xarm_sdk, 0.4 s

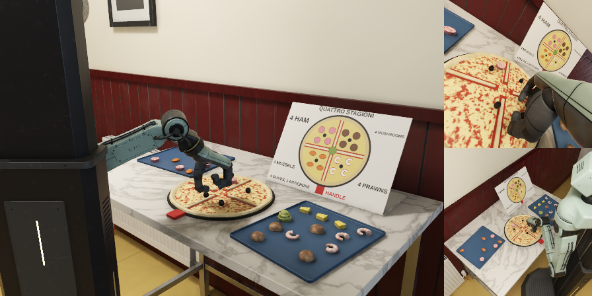R 202 -354 906, -1 0 -100, 48 -88 0, 15, tips 23 32 129, 23 81 131, 8 52 89, -13 48 79. Base. Camera -917 -423 1390, 96 4 -29, 3 -100 -1
arm.set_servo_cartesian([202.1, -354.2, 905.6, -179.9, 0.4, 28.6])
arm.set_gripper_position(114)
arm.move_thumb(22.7, 32.1, 128.6)
arm.move_index(23.2, 80.9, 130.8)
arm.move_middle(8.3, 52.4, 89.0)
arm.move_ring(-13.5, 48.3, 79.4)
base.move(0.0, 0.0, 0.0)

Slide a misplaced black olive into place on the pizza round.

arm.set_servo_cartesian([231.0, -330.1, 895.9, -180.1, -0.2, 46.0])
arm.set_gripper_position(113)
arm.move_thumb(22.7, 31.8, 128.6)
arm.move_middle(8.3, 52.2, 88.2)
arm.move_ring(-13.5, 48.3, 78.9)
